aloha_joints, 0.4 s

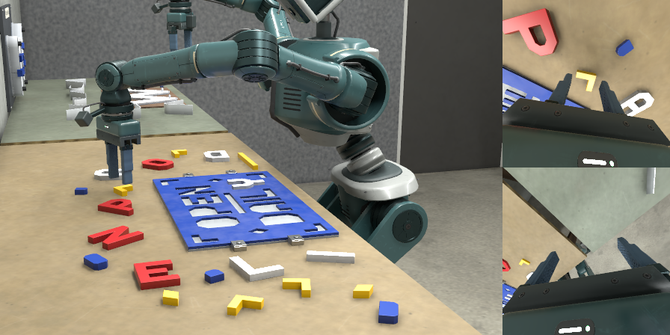R joints 21 122 -2 100 -57 103 -142, 301 -474 230, 0 0 -100, -51 -86 0, 110. L joints 112 29 -119 74 -66 80 -122, 559 202 41, 0 0 -100, 36 -93 0, 52. Torso joints 245. Base. Camera 683 1656 422, -26 -93 -25, -96 27 0
[1.958, 0.513, -2.080, 1.284, -1.152, 1.388, -2.129, 0.47, 0.361, 2.122, -0.043, 1.743, -0.989, 1.803, -2.483, 1.00, 0.245, 0.000, 0.000, 0.000]

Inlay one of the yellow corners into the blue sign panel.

[1.948, 0.506, -2.081, 1.272, -1.158, 1.379, -2.130, 0.47, 0.360, 2.122, -0.043, 1.743, -0.989, 1.803, -2.483, 1.00, 0.245, 0.000, 0.000, 0.000]
